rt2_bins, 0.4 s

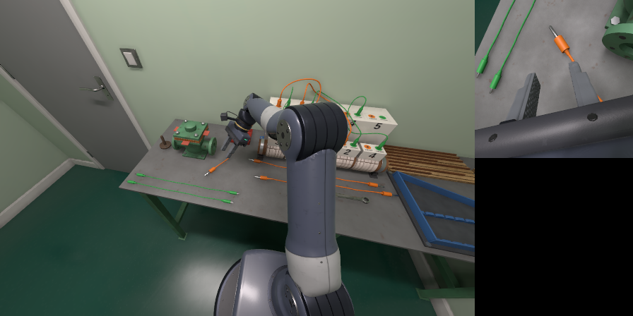R 474 316 964, -36 43 -82, 77 64 0, 38. Base. Head 12 48. Camera 18 171 1453, 65 14 -74, 21 -98 0

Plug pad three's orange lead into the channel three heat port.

0 129 151 82 140 139 117 166 128 128 128 128 128
